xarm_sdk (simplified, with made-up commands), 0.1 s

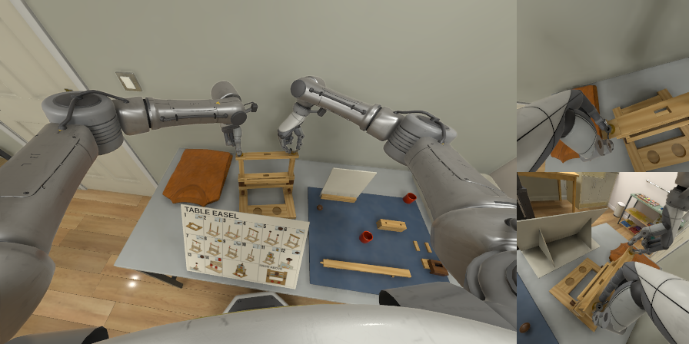R 668 -208 273, -15 -29 -95, -12 96 -27, 10, tips 15 31 134, 17 68 135, 7 47 81, -11 43 71. L 677 15 274, -50 -10 -86, -85 -15 51, 10, tips 15 -31 134, 17 -69 135, 7 -47 80, -11 -43 71. Base. Camera 133 -8 823, 61 -7 -79, -11 -99 0
right.set_servo_cartesian([667.8, -208.1, 273.4, -164.1, -10.1, -175.6])
right.set_gripper_position(85)
right.move_thumb(15.4, 31.2, 134.0)
right.move_index(16.8, 68.3, 135.1)
right.move_middle(6.6, 47.2, 80.5)
right.move_ring(-10.6, 43.4, 71.3)
left.set_servo_cartesian([676.5, 15.3, 273.6, 149.4, -0.4, -79.4])
left.set_gripper_position(84)
left.move_thumb(15.4, -31.3, 134.5)
left.move_index(16.5, -68.6, 135.5)
left.move_middle(6.9, -47.0, 80.1)
left.move_ring(-10.6, -43.4, 71.4)
base.move(0.0, 0.0, 0.0)

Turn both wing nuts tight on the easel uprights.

right.set_servo_cartesian([669.1, -208.1, 272.8, -158.8, -10.7, -206.6])
right.set_gripper_position(77)
right.move_thumb(15.9, 33.1, 133.9)
right.move_index(15.9, 68.4, 135.1)
right.move_middle(6.2, 47.1, 79.8)
right.move_ring(-10.6, 43.4, 71.4)
left.set_servo_cartesian([676.7, 13.3, 273.4, 151.3, -5.9, -109.6])
left.set_gripper_position(72)
left.move_thumb(15.6, -32.3, 134.8)
left.move_index(16.1, -67.9, 135.1)
left.move_middle(6.8, -47.4, 80.1)
left.move_ring(-10.6, -43.7, 71.4)
